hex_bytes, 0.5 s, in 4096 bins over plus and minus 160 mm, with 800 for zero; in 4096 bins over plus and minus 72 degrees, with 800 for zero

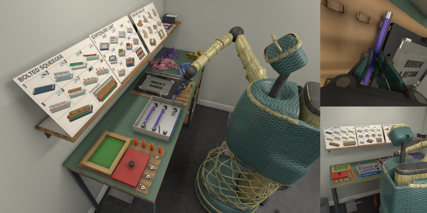R 166 901 1179, -35 93 13, -87 -37 31, 15. Camera 937, 1 68 74, 100 -2 0

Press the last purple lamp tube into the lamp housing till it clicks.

7FB916549800800800FFF
